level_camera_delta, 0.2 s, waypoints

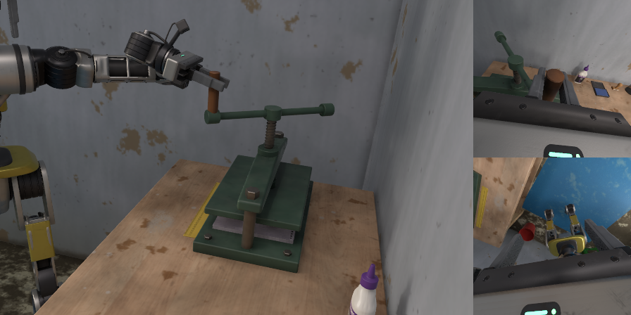R -467 143 830, 0 100 0, -85 0 -52, 110. L -16 245 972, 93 27 -26, -27 0 -96, 25. Camera 624, 3 40 92, 100 -8 0

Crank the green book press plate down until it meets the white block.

R499500500500500500500 L495500610500484501489
